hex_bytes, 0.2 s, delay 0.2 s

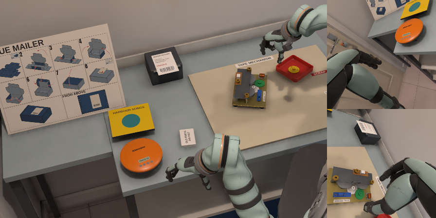R 264 1015 1202, 0 100 -1, -66 0 75, 33, tips 13 8 104, 13 70 105, 5 37 62. L -15 1028 739, 0 100 0, 92 0 -40, 81, tips 13 10 103, 18 -89 104, 3 -89 105. Base. Camera 1222, -6 71 70, 100 8 0

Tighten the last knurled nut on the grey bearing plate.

8078058008008008009878008008008008008008008008007FF7FC802800800800000800800800800800800800800800800800800
